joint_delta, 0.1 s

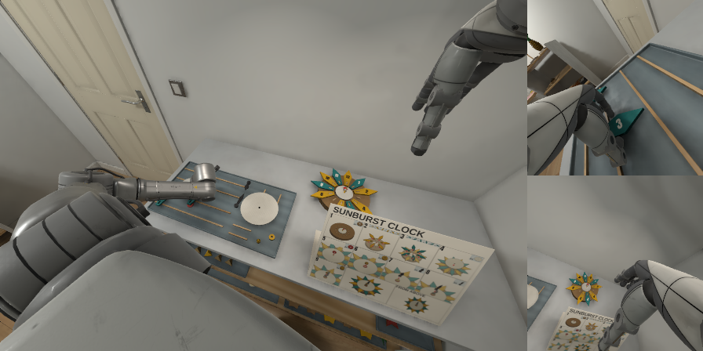R joints 117 48 -65 112 -90 98 -90, 450 3 1464, 0 0 -100, 100 0 0, 104, tips 9 -10 133, 25 112 135, 7 113 135, -11 113 131. L joints 1 65 -41 98 30 -89 139, 371 625 863, -7 -1 -100, 26 -97 -1, 25, tips 15 -22 122, 17 -80 124, 7 -47 80, -11 -43 71. Torso joints 924. Base. Head 35 48. Camera 120 48 1621, 54 38 -75, 57 -82 0

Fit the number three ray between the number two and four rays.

Rt500500500i500500500r500500500 L500499500500499500502501t500500500i500500500m500500500r500500500 B500500500 E500500
